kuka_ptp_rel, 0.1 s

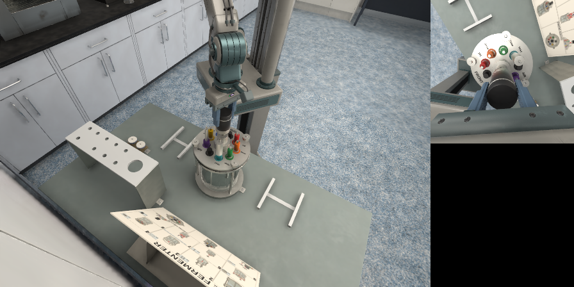R joints -23 23 52 110 -22 57 -22, 250 404 357, 0 0 -100, 96 28 0, 48. Torso joints 590. Base. Camera 471 856 840, -25 -58 -77, -93 37 3

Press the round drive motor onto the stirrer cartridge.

PTP_REL {A1 -0.25, A2 0.27, A3 -0.20, A4 0.11, A5 -0.27, A6 -0.30, A7 0.25}
GRIP(37.4)
